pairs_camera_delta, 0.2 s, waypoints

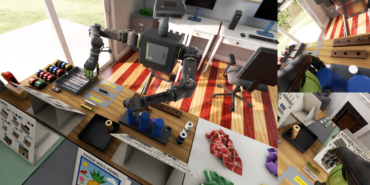R -300 -113 951, -6 68 73, -33 67 -66, 52, tips 15 14 124, 21 81 126, 4 81 125, -12 81 122, -28 83 109. L -41 114 897, -6 69 72, 27 71 -65, 54, tips 16 -13 124, 21 -81 126, 4 -82 126, -13 -75 122, -28 -77 109. Base. Camera 891, 5 -69 -72

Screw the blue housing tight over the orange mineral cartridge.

R: position x=+0 y=+0 z=+0 grip=+1 thumb thumb_x=+0 thumb_y=+0 thumb_z=+0 index index_x=+0 index_y=+0 index_z=+0 middle middle_x=+0 middle_y=+1 middle_z=+0 little little_x=+0 little_y=-1 little_z=+0 | L: position x=+0 y=+2 z=+1 rotation rx=-1.9 ry=+20.4 rz=+21.1 grip=-15 thumb thumb_x=-1 thumb_y=-9 thumb_z=-1 index index_x=+0 index_y=+6 index_z=+0 middle middle_x=+0 middle_y=+5 middle_z=-1 ring ring_x=+0 ring_y=+0 ring_z=+0 little little_x=+0 little_y=+0 little_z=+0 | base forward=+0 left=+0 turn_left=+0.0
